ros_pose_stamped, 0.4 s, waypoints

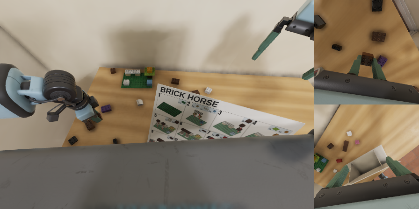R 400 -339 352, 0 0 -100, -65 -76 0, 110. L 394 255 95, 0 -1 -100, 88 48 0, 31. Base. Head -3 60. Camera 182 -3 550, 50 -3 -87, -5 -100 0
right_pose: {position: {x: 0.4000, y: -0.3395, z: 0.3516}, orientation: {x: -0.939, y: 0.344, z: -0.001, w: 0.002}}
right_gripper: {position: 0.1100}
left_pose: {position: {x: 0.3939, y: 0.2550, z: 0.0946}, orientation: {x: 0.509, y: 0.861, z: -0.003, w: 0.003}}
left_gripper: {position: 0.0305}
base: {forward: 0.0000, left: 0.0000, turn_left: 0.000}
head: {pan: -0.052, tilt: 1.052}

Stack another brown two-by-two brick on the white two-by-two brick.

right_pose: {position: {x: 0.4000, y: -0.3396, z: 0.3516}, orientation: {x: -0.939, y: 0.344, z: -0.002, w: 0.001}}
left_pose: {position: {x: 0.4066, y: 0.2714, z: 0.0992}, orientation: {x: 0.520, y: 0.854, z: -0.003, w: 0.002}}
left_gripper: {position: 0.0000}
base: {forward: 0.0000, left: -0.0001, turn_left: 0.000}
